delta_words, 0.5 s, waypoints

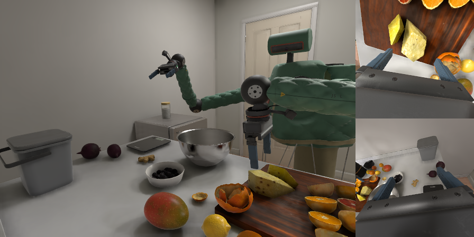R -101 -16 1099, -52 42 -75, -82 2 58, 110. L 249 252 578, 10 99 -2, -65 5 -76, 110. Camera 1283, -1 20 98, 100 5 0

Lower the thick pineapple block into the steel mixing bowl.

R right 0 tipaway 0 L right 1 down 4 away 1 tipnear 1 close 22
